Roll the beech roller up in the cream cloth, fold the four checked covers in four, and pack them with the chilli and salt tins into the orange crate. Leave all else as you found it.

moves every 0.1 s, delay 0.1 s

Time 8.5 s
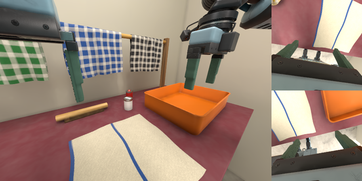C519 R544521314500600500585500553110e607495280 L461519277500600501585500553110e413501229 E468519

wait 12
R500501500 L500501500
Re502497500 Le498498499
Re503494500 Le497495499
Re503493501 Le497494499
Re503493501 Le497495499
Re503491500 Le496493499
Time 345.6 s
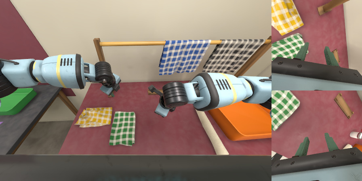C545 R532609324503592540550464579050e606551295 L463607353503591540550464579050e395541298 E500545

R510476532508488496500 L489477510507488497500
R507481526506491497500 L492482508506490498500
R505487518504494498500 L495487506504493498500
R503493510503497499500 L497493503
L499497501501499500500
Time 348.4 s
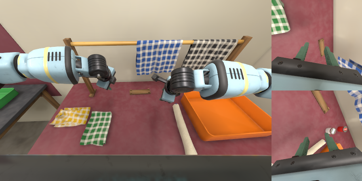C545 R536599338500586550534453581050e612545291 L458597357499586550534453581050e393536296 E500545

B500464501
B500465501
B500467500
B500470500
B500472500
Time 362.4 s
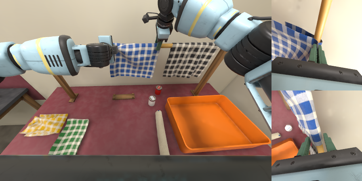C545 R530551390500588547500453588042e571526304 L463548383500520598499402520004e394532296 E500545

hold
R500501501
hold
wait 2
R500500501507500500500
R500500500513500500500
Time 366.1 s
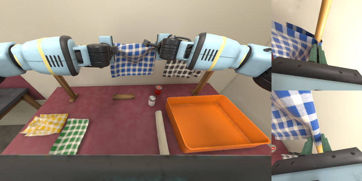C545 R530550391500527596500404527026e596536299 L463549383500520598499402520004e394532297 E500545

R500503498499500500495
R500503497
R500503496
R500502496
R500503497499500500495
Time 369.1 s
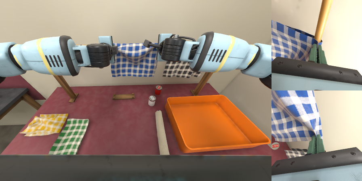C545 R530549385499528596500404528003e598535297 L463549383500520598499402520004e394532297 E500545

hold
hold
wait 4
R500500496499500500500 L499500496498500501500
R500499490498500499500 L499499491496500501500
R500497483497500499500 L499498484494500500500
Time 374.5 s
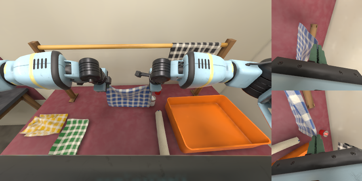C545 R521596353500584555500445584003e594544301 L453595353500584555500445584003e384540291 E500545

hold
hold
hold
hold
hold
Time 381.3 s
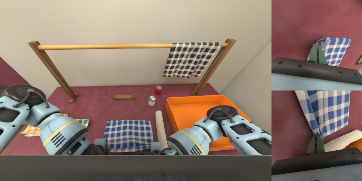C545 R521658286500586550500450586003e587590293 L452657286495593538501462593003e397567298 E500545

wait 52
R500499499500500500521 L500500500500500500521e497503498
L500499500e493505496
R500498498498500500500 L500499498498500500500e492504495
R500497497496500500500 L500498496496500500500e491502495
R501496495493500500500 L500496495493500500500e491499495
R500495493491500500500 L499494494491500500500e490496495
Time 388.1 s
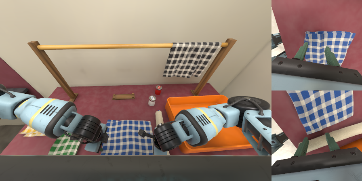C545 R523638285500599510519490598054e599575294 L453638289500600504519497598054e382552291 E500545

R507485506497515500500 L498486520499515500500
R507486507497515500507 L497486521499516500507
R508488507497515501500 L496488521499516500500
R509489506497515501506 L496489522499515500506
R509490506497515500500 L495490523500515501500
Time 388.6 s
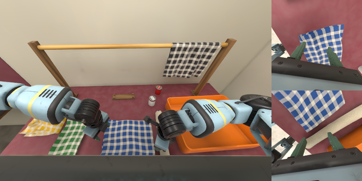C545 R527631288501600505543496590067e604572292 L452631299501600501544499590067e381546290 E500545

R509492506498515500503 L494492523500515501503e501490500
R508495504498512500500 L495495519499512500500e502492500
R506498502498508500500 L497497513499508500500
L498499507500504500500
R501501501500501500500
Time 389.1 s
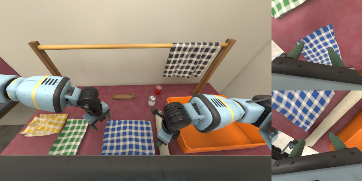C545 R531628290500600500563500577076e608570290 L449628310500600500563500577076e382542290 E500545

hold
R500500500
B499500500
B490500500
B477500500
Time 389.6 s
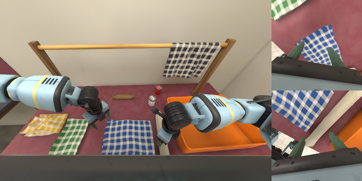C545 R532628290500600500564500577076e608570289 L449628310500600500564500577076e381543290 E500545

B467500500
B466500500
B477500500
hold
hold
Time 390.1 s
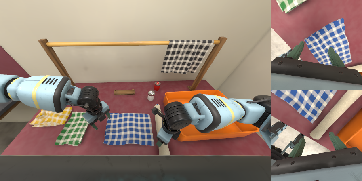C544 R532628291500600501564499577076e608571292 L449627311500600501564499577076e381543292 E500545

hold
hold
hold
hold
hold
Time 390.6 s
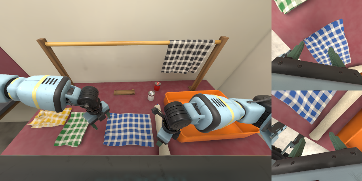C544 R532628291500600500564499577076e608570290 L449628310500600500564500577076e381543290 E500545

hold
hold
hold
R492501500500503500500 L505501506500503500500
R484503501500507500500 L511504514500507500500
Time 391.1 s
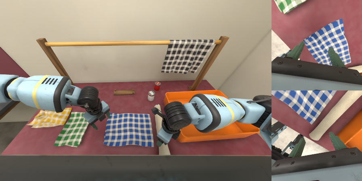C545 R531628291500600500564499577076e608570290 L449628310500600500564500576076e381543290 E500545

R476506502500511500500 L517506520500511500500
R471507502500514500500 L520507523500514500500
R470509501500515500500 L521509524500515500500
R471510501500515500500 L521510523500515499500
R472510501500515500500 L521510521500515499500
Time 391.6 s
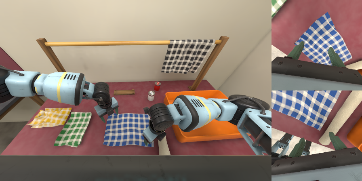C545 R516632291501600500582499557076e592578297 L460632323500600499582500557076e394546299 E500545

R473511501500514500500 L520511520501515500500
R474512501500514500500 L520512518501515500500
R475513502500515501500e476511503 L519513516500514500500
R477513502500515501500 L518513513500514499500
R478513501500514500500 L518513511501514499500
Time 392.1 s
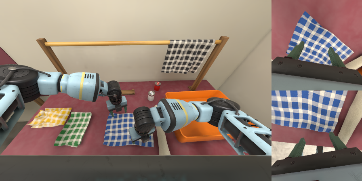C545 R503638292500600500594500535076e581583299 L469638332500600499594500535076e405551303 E500545

R479514501500512500500 L517515510501512500500
R480516502501510500500 L516516509500511500500
R481518502501510500500 L516518508500510500500
R482518502500510501500 L516518507501509500500
R483519502500510501500 L515520505501510500500
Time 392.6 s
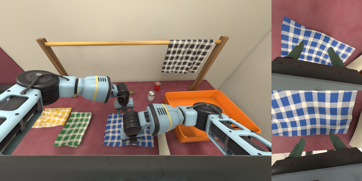C545 R492647293501600500599499514076e569590298 L479646337500600499599500514076e416557306 E500545

R485519502500509500500 L514520504500510500500
R489516501500507500500 L511516503500507500500
R492512501500505500500 L507511502500505499500
R496506501 L503506500
L501502499
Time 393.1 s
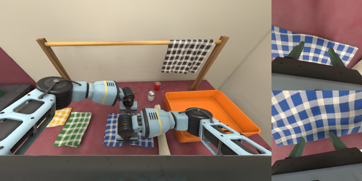C545 R486655294501600500600499501076e562596295 L484655338501600499600499500076e424565307 E500545

hold
hold
R501503500 L500503501
R501507500 L500506501e504500500
R501509500 L500509500
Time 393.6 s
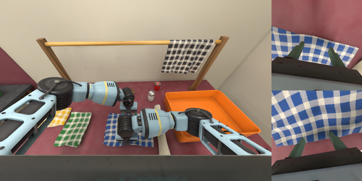C545 R486656294501600500600499501076e562596295 L484656339501600500600499500076e424565307 E500545

R500509500 L500508501
R500509499 L500509500
R500507500 L500506501
R500505500 L500504500
R500504500e501499501 L500503500
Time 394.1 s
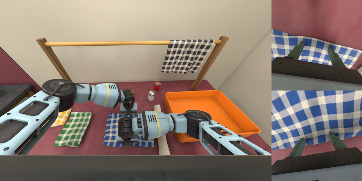C545 R486661294501600500600499501076e562598293 L484660339501600500600499500076e426567306 E500545

L500503500
L500503500500500500500
R500502500500500501500
hold
hold
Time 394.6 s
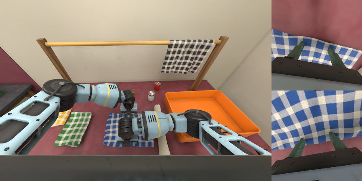C545 R486661294501600500600499501076e562597294 L484660339500600500600500500076e426567307 E500545

R500503500500500500490 L500503500500500500490
R500503500500500500490 L500503500500500500490
R500503500500500501493 L500503500500500499490
hold
R500503500500500501497
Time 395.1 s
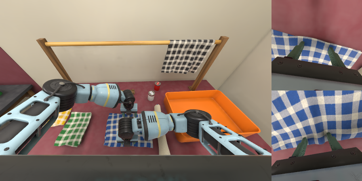C545 R486661294501600501600499501062e562597294 L484660339500600500600500500068e426567307 E500545

L500503500499500500493
hold
L500503499500500499497
hold
hold
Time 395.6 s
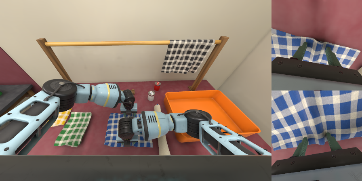C545 R486661294501600501600499501059e562597294 L484660339500600501600500500059e426567307 E500545

R500503500500501500503 L500503499499500500500
R500503500500501500490 L500503499499500500490
R500503500500500501490 L499503499499500500490
R500503500499500501490 L499503500500500500497
R500503501499500500494
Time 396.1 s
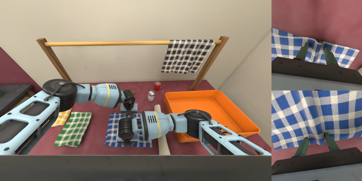C545 R486661294501600500600499500050e562598294 L484660339500600500600500500046e426567307 E500545

hold
R500503500 L500503499499500499497
hold
hold
R500503500500500501490 L500503499500500500490
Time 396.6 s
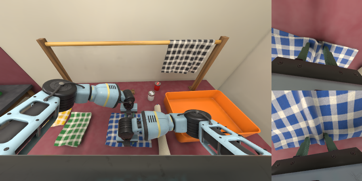C545 R486661294501600500600499501046e562598294 L485660339501600500600499500044e426567307 E500545

R500503500500500501490 L500503499500500500490
R500503500500500500494 L500503500499500500497
hold
L499503499500500500497
hold
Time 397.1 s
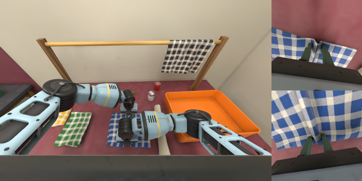C545 R486661294501600500600499501031e562598294 L485660339500600500600500500029e426567307 E500545

hold
hold
R500503500500500501490 L500503499499500500490
R500503500500500500490 L500503499499500500490
R501503500500500500490 L500503500499499500495
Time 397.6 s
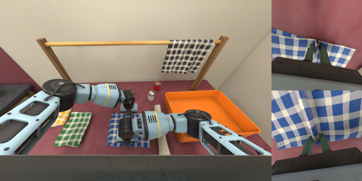C545 R486661294500600501600500501021e562598294 L485660339500600500600500500019e426567307 E500545

R501503500
hold
hold
R500503500500500500492 L500503499500500500493
R501503500500500500492 L500502499500500500493
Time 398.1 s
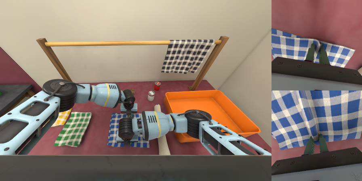C545 R486661294500600501600500501010e563598294 L484660339500600500600500501009e426567307 E500545

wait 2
R500502500
hold
R500502500499500500495
hold
R500503500500500500500
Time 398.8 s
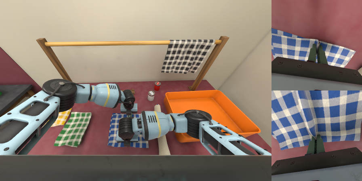C545 R486661294500600500600500501004e563598294 L484660339500600500600500501006e426567307 E500545

hold
L500502500499500500495
hold
hold
hold
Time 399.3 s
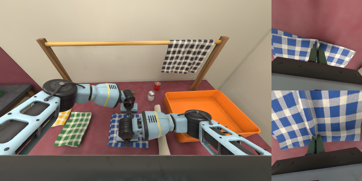C545 R486661294500600500600500501004e563598294 L484660339500600500600500501004e427567307 E500545

hold
R500502500
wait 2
R501500500 L500500500
R500498500 L500499500
R500495500 L500496500
R500491500 L500493500
R500489500 L500490500
R500488499 L500488500
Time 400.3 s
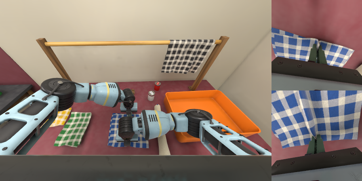C545 R486658294500600501600500501004e563597294 L484657339500600500600500501004e426566307 E500545

R500486499 L500486500
R499485500 L500486500
R499488500 L501487500
R500491500 L500490500
R500495499
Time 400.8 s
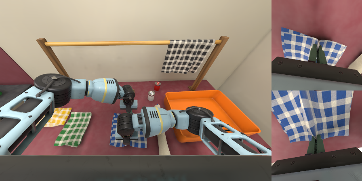C545 R486651294500600500600500501004e563594296 L485650339500600500600500501004e424561307 E500545

L500499500
hold
R500501500
R500500500 L500500500
R500496500e499495503 L500496500
R500492500 L500492500
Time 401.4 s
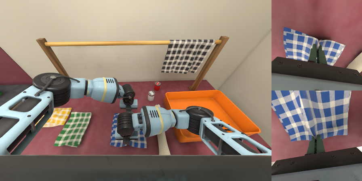C545 R486650293500600500600500501004e563594296 L485649339500600499600500501004e424561307 E500545

R499487500 L500487500
R500484500 L500484500
R500483500 L501482501
R500483499 L502483501
R499483499 L502483500
